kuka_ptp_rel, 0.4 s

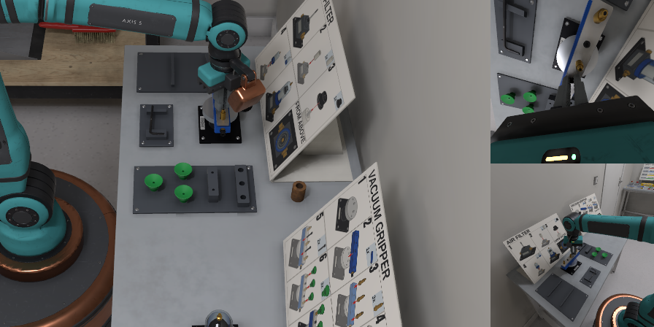R joints 3 -11 111 0 79 57, 541 -24 105, 1 0 -100, 87 50 1, 8. Camera 343 -1339 1370, 13 66 -74, 99 -12 7

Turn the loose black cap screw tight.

PTP_REL {A1 -0.15, A2 0.11, A3 -0.19, A4 -0.26, A5 0.41, A6 46.78}
GRIP(0.3)
